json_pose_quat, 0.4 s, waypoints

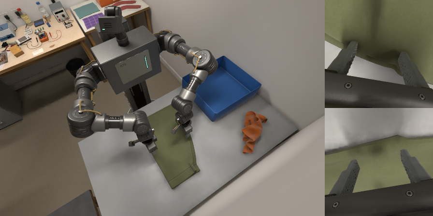R 537 -154 81, 0 0 -100, -100 2 0, 72. L 543 73 33, 0 0 -100, -100 2 0, 72. Camera 877 -187 996, -49 21 -85, 52 85 -9
{"right": {"position": [0.537, -0.154, 0.081], "rotation": [0.002, 0.701, -0.713, -0.001], "gripper": 0.072}, "left": {"position": [0.543, 0.073, 0.033], "rotation": [0.000, 0.701, -0.713, 0.000], "gripper": 0.072}}

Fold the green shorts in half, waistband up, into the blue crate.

{"right": {"position": [0.540, -0.142, 0.023], "rotation": [0.000, 0.701, -0.713, 0.000]}, "left": {"position": [0.544, 0.073, 0.017]}}
